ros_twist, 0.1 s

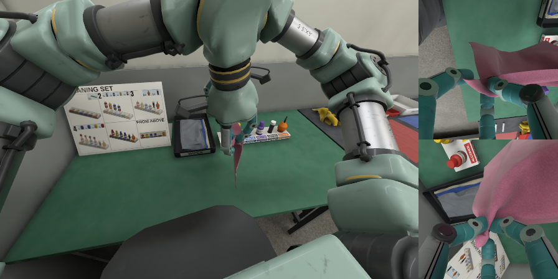R 482 -184 280, 24 11 -96, -55 84 -4, 14, tips 0 -8 146, 5 6 146, -25 14 146. L 321 -155 279, 9 -21 -97, 93 37 1, 15, tips 0 8 147, 25 -14 147, -8 -6 146. Base. Head -17 43. Camera 105 -26 506, 70 -22 -69, -30 -96 0

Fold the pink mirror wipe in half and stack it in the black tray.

right_twist: {linear: {x: 0.000, y: 0.000, z: 0.000}, angular: {x: 0.00, y: 0.00, z: 0.00}}
right_gripper: {position: 0.000}
right_thumb: {thumb_x: 0.000, thumb_y: 0.000, thumb_z: 0.000}
right_index: {index_x: 0.000, index_y: 0.000, index_z: 0.000}
right_middle: {middle_x: 0.000, middle_y: 0.000, middle_z: 0.000}
left_twist: {linear: {x: 0.000, y: 0.000, z: 0.000}, angular: {x: 0.00, y: 0.00, z: 0.00}}
left_gripper: {position: 0.000}
left_thumb: {thumb_x: 0.000, thumb_y: 0.000, thumb_z: 0.000}
left_index: {index_x: 0.000, index_y: 0.000, index_z: 0.000}
left_middle: {middle_x: 0.000, middle_y: 0.000, middle_z: 0.000}
cmd_vel: {linear: {x: 0.000, y: 0.000}, angular: {z: 0.19}}
head: {pan: 0.00, tilt: 0.00}
